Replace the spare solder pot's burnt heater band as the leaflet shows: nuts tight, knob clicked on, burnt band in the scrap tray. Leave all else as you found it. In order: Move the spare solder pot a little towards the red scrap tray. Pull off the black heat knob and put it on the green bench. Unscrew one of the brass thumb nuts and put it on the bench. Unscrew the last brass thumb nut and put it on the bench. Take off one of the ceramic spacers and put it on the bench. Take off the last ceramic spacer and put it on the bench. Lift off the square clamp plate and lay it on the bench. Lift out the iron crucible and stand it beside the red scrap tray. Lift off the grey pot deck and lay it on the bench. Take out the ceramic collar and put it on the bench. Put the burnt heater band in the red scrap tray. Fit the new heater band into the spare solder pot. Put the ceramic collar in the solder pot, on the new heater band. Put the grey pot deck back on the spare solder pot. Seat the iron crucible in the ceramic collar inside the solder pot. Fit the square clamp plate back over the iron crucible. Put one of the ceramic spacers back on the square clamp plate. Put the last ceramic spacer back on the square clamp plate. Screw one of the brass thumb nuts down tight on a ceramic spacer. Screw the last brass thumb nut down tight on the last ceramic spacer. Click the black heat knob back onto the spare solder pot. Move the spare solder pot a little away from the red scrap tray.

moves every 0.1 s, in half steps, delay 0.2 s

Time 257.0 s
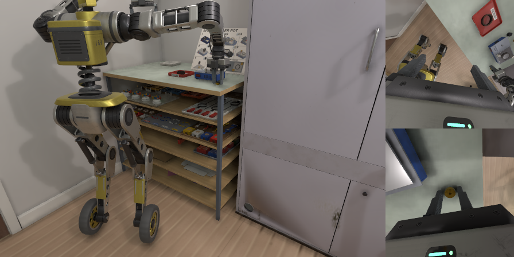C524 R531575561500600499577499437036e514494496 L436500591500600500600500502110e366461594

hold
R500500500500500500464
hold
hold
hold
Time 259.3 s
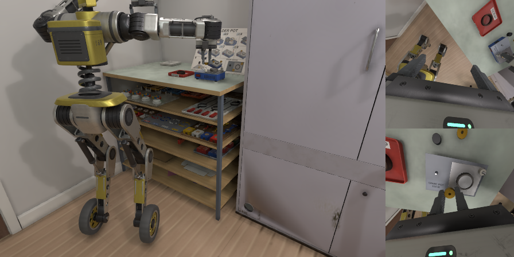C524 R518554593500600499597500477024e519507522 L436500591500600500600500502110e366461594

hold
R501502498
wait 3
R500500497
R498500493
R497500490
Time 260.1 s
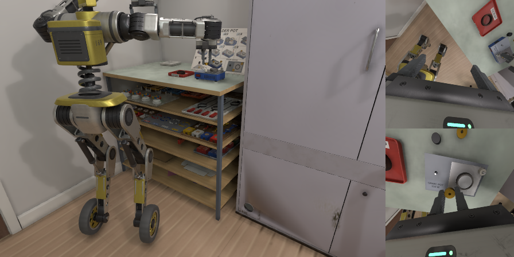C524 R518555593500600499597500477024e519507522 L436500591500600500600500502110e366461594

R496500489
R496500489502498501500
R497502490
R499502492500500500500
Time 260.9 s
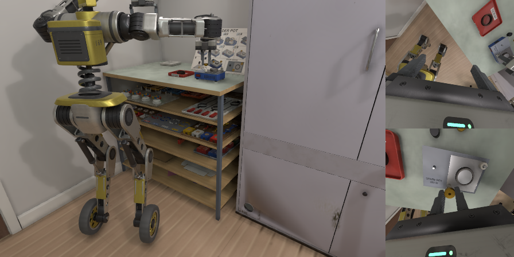C524 R517555590500600500597500478024e519505518 L436500591500600500600500502110e366461594

R500510500
R500510500
R500508500
R500504500
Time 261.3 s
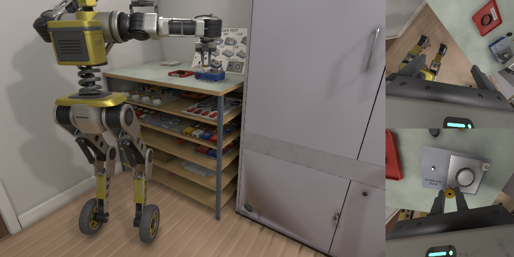C524 R517557590500600500597500478024e519505518 L436500591500600500600500502110e366461594

hold
hold
R500500500500548500500
R500500500500598500500
R500500500500618500500
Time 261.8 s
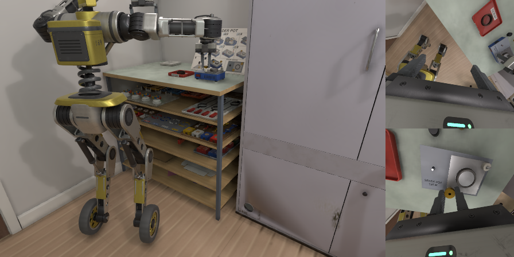C524 R517558590500600500597500478024e519505518 L436500591500600500600500502110e366461594

R500500500500620500500
R500500500500620500500
R500500500500620500500
R500500500500620500500
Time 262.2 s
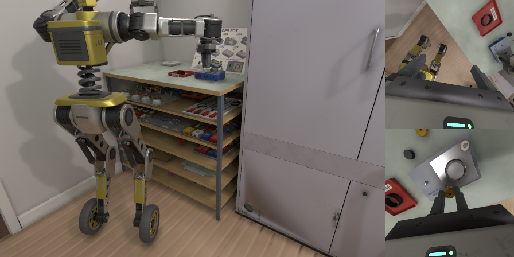C524 R517558590500600500554500416024e519505518 L436500591500600500600500502110e366461594

R500500500500620500500
R500500500500620500500
R500500500500620500500
R500500500500620500500e502496501
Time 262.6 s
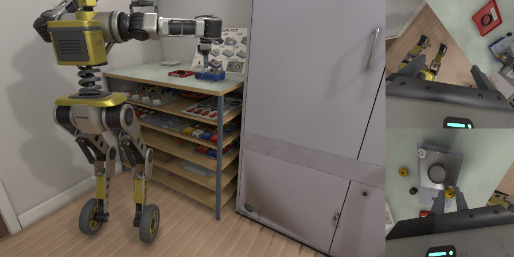C524 R517558590500600500480500402024e519505518 L436500591500600500600500502110e366461594

R500500500500620500500
R500500500500620500500
R500500500499618502500
R500500500499618502500
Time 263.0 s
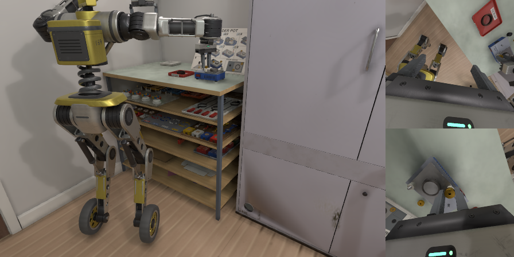C524 R517558590500600500412500453024e519505518 L436500591500600500600500502110e366461594

R500500500500620500500
R500500500500620500500
R500500500499620502500
R500500500500620500500
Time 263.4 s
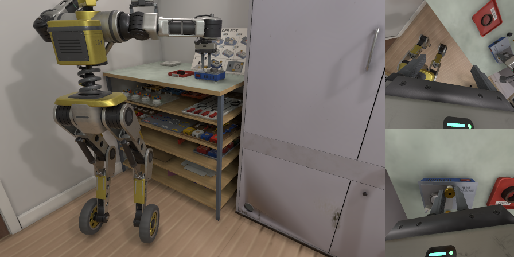C524 R517559590500600500412500547024e519505518 L436500591500600500600500502110e366461594

R500500500500620500500
R500500500500620500500
R500500500500620500500
R500500500500620500500
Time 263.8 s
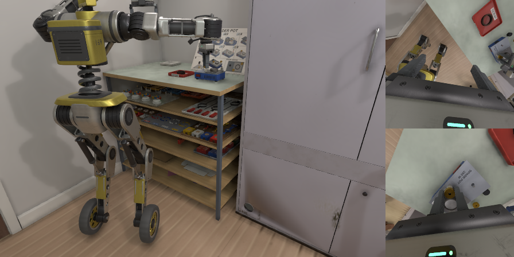C524 R517559590500600500480500598024e519505518 L436500591500600500600500502110e366461594

R500500500500620500500
R500500500500620500500
R500500500500612500500e500492500 Le498500499
R500500500500572500500
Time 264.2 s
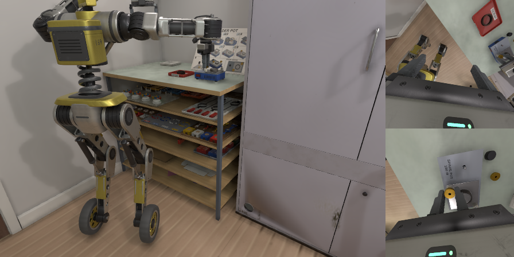C524 R517559590500600500562500578024e519506518 L436500591500600500600500502110e366461594

R500500500500528500500
hold
hold
R500500500500500500512
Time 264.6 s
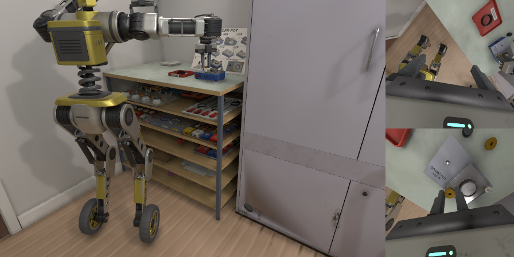C524 R517559590500600500594500535024e519505518 L436500591500600500600500502110e366461594

hold
hold
hold
R500500500500492500500
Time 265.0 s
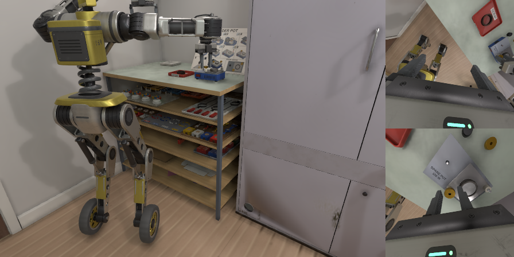C524 R517559590500600500594500535036e519505518 L436500591500600500600500502110e366461594

R500500500500452500500
R500500500500406500500
R500500500500384500500
R500500500500380500500
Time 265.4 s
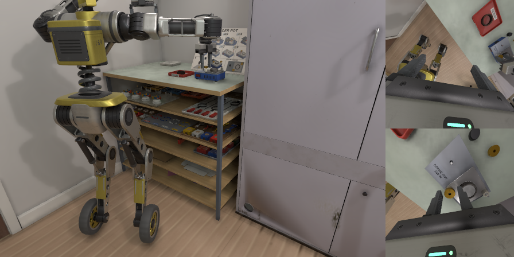C524 R517559590500600500583500556036e519505518 L436500591500600500600500502110e366461594

R500500500500378500500
R500500500500378500500
R500500500500378500500
R500500500500378500500
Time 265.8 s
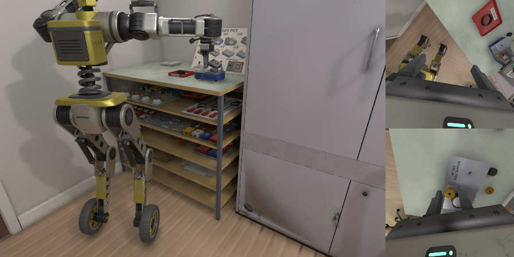C524 R517559590500600500509500600036e519505518 L436500591500600500600500502110e366461594

R500500500500380500500
R500500500500380500500
R500500500500378500500
R500500500500378500500
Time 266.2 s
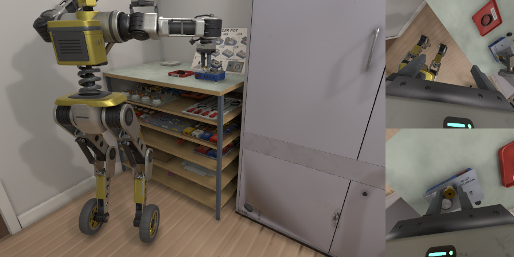C524 R517559590500600500429500571036e519505518 L436500591500600500600500502110e366461594

R500500500500380500500
R500500500502380501500
R500500500502378501500
R500500500500378500500
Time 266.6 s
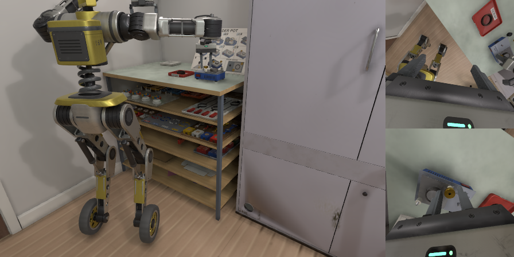C524 R517559590500600500400500501036e519505518 L436500591500600500600500502110e366461594

R500500500500380500500
R500500500500380500500
R500500500500378500500
R500500500500378500500
